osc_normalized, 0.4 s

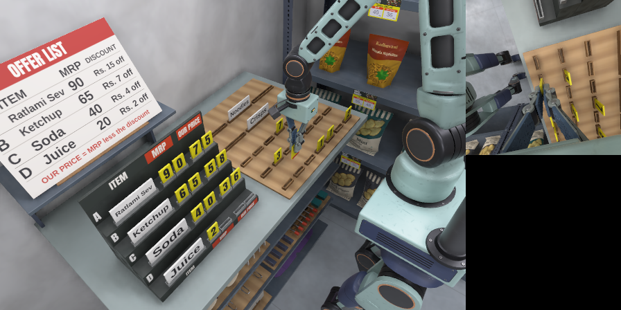R 371 8 141, 0 -1 -100, 100 2 0, 4. Base. Camera -25 639 847, 52 -48 -70, -75 -66 -10

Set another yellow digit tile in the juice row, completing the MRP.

[0.071, 0.611, -0.001, 0.000, 0.000, 0.000, 1.00, 0.000, 0.000, 0.000]
